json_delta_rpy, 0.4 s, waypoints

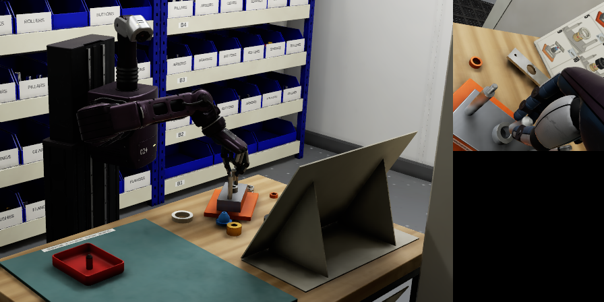R 474 -177 101, 0 0 -100, 97 25 0, 6, tips 12 29 104, 20 45 106, 5 49 105, -9 35 48, -18 35 43. Base. Camera 1176 -1876 759, -37 87 -31, 91 40 4

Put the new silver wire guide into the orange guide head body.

{"arm": {"position": {"x": -0.3, "y": 0.0, "z": -10.0}, "rotation": {"roll": 0.1, "pitch": -0.1, "yaw": 0.1}, "grip": 0.00, "thumb": {"thumb_x": 1.1, "thumb_y": 9.5, "thumb_z": -3.0}, "index": {"index_x": -0.8, "index_y": -4.6, "index_z": -1.6}, "middle": {"middle_x": 0.4, "middle_y": -5.0, "middle_z": -2.0}, "ring": {"ring_x": -0.2, "ring_y": 0.2, "ring_z": -0.2}, "little": {"little_x": 0.5, "little_y": -0.5, "little_z": 0.4}}}
